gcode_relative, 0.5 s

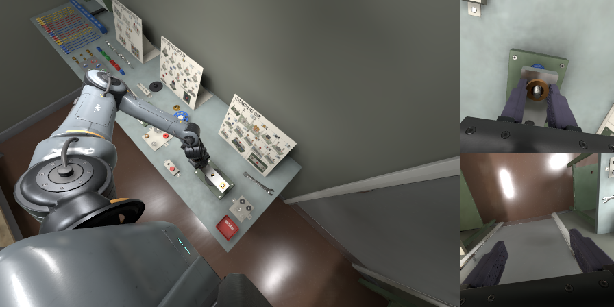R 355 -504 611, 0 0 -100, 0 100 0, 94. L 270 325 116, 0 0 -100, 100 -1 0, 32. Base. Head 45 69. Camera 200 39 930, 26 26 -93, 71 -71 0

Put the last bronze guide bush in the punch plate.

T2 G91 G1 X0.2 Y-0.1 Z-6.2 A0.0 B0.0 C0.0 S42.5
